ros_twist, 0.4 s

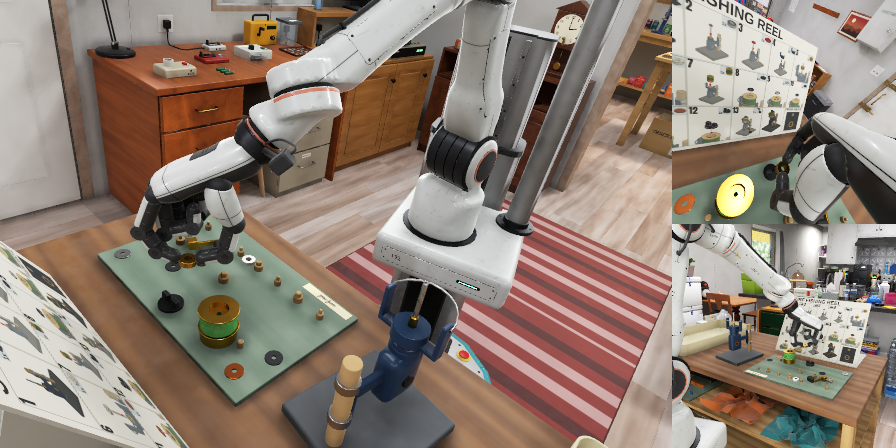R 608 -267 92, 10 4 -99, 46 -89 2, 7, tips 24 46 154, 25 85 156, 9 64 89, -14 61 80, -31 59 72. Base. Camera 1015 96 520, -79 -30 -53, -43 89 15

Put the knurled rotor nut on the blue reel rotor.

twist: {linear: {x: 0.003, y: 0.208, z: 0.106}, angular: {x: 0.00, y: 0.00, z: -0.05}}
gripper: {position: 0.000}
thumb: {thumb_x: 0.000, thumb_y: 0.000, thumb_z: 0.000}
index: {index_x: 0.000, index_y: 0.000, index_z: 0.000}
middle: {middle_x: 0.000, middle_y: 0.000, middle_z: 0.000}
ring: {ring_x: 0.000, ring_y: 0.000, ring_z: 0.000}
little: {little_x: 0.000, little_y: 0.000, little_z: 0.000}
cmd_vel: {linear: {x: 0.000, y: 0.000}, angular: {z: 0.000}}
